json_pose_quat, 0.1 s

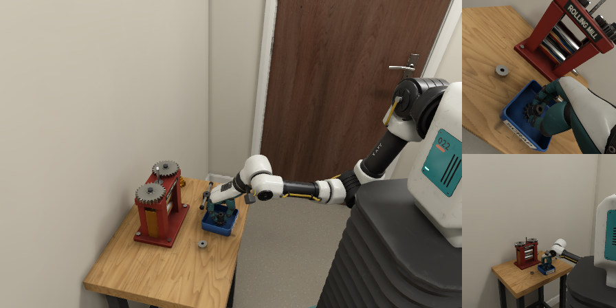R 466 -308 31, 0 0 -100, 97 -25 0, 15, tips 16 31 124, 24 62 125, 7 60 124, -10 43 56, -22 42 51. Base. Camera 580 413 789, -15 -81 -57, -99 16 4
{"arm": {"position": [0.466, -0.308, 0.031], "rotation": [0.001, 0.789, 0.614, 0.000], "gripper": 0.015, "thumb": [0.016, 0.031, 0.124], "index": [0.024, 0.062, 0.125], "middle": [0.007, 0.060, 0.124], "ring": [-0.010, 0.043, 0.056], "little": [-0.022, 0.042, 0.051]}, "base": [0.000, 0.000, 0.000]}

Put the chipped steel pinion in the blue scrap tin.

{"arm": {"position": [0.465, -0.308, 0.030], "rotation": [0.000, 0.788, 0.616, 0.000], "gripper": 0.000, "thumb": [0.017, 0.043, 0.121], "index": [0.023, 0.056, 0.123], "middle": [0.006, 0.056, 0.122], "little": [-0.021, 0.041, 0.051]}}
